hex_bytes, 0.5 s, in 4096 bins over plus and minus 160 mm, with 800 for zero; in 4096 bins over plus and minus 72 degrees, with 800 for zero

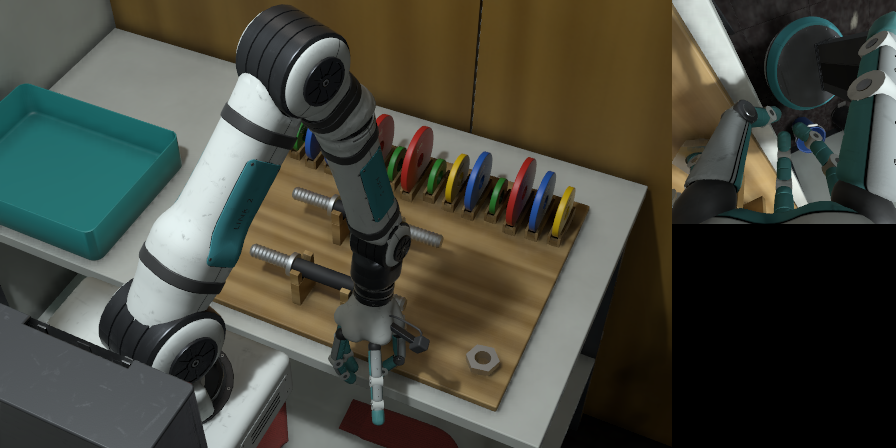R -3 1305 914, -12 97 -23, -98 -8 16, 23, tips 0 -19 146, 111 -36 131, 12 16 147, -11 16 147, -112 -36 130. Base. Camera 1354, -2 73 69, 100 3 0

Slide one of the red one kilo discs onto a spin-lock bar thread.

87B6287D47EE82D803DAA80080080080080080080080080080080080080B7FF80D800800800
